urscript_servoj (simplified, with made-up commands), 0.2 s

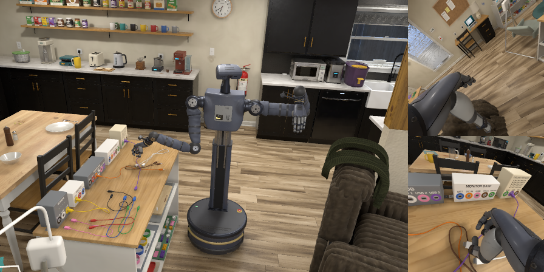R joints 20 -9 72 115 -36 -70 54, 269 -618 76, 34 -23 -91, -58 -81 -1, 8, tips 17 31 106, 18 63 108, 7 43 74, -10 41 66, -21 40 59. L joints 8 89 34 111 91 -95 20, 410 452 472, 0 0 -100, -100 0 0, 96, tips 15 12 123, 21 -106 124, 4 -106 125, -13 -107 122, -28 -104 102. Torso joints 801. Base. Camera 2229 90 1198, -90 -10 -42, -12 99 4
right: servoj([0.3576, -0.1591, 1.2537, 2.0033, -0.6311, -1.2250, 0.9496])
right: rq_move(235)
right: set_thumb([0.017, 0.031, 0.106])
right: set_index([0.018, 0.063, 0.108])
right: set_middle([0.007, 0.043, 0.074])
right: set_ring([-0.010, 0.041, 0.066])
right: set_little([-0.021, 0.040, 0.059])
left: servoj([0.1391, 1.5474, 0.5955, 1.9366, 1.5837, -1.6614, 0.3538])
left: rq_move(0)
left: set_thumb([0.015, 0.012, 0.123])
left: set_index([0.021, -0.106, 0.124])
left: set_middle([0.004, -0.106, 0.125])
left: set_ring([-0.013, -0.107, 0.122])
left: set_little([-0.028, -0.104, 0.102])
set_torso([0.801])
set_base([0.000, 0.000, 0.0000])

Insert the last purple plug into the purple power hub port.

right: servoj([0.2472, -0.1220, 1.0520, 1.9714, -0.5610, -1.2802, 1.0018])
right: set_thumb([0.017, 0.030, 0.106])
right: set_ring([-0.010, 0.041, 0.065])
right: set_little([-0.022, 0.040, 0.059])
